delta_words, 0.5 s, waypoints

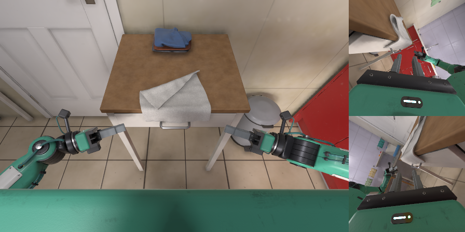R 177 483 273, -91 9 41, 33 77 55, 30. L -171 476 274, 91 8 40, 31 -77 -56, 30. Base. Head 0 56. Camera 1288, 0 83 56, 100 0 0

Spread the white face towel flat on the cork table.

R right 1 down 14 away 5 tipnear 28 cw 4 tipleft 16 L left 1 down 14 away 5 tipnear 28 ccw 4 tipright 16 B500500500 E500500
